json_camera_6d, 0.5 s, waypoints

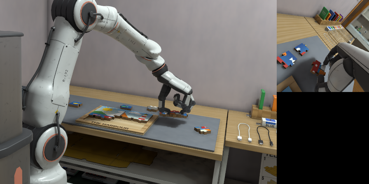R 152 95 1273, -6 97 23, 99 3 11, 22, tips 24 37 155, 24 98 157, 9 63 91, -14 58 82, -31 59 74. Base. Camera 434, 8 -97 -24
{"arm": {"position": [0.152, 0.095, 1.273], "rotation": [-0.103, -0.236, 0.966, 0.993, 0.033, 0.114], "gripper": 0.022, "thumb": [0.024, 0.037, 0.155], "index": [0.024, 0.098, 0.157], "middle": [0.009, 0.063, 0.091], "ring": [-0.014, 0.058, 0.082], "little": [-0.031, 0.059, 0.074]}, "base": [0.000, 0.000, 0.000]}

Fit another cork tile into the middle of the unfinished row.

{"arm": {"position": [0.101, 0.091, 1.271], "rotation": [-0.649, -0.233, 0.724, 0.758, -0.118, 0.642], "gripper": 0.008, "thumb": [0.025, 0.051, 0.150], "index": [0.026, 0.084, 0.152], "middle": [0.009, 0.065, 0.089], "ring": [-0.014, 0.062, 0.079], "little": [-0.030, 0.059, 0.073]}, "base": [0.000, 0.000, 0.000]}
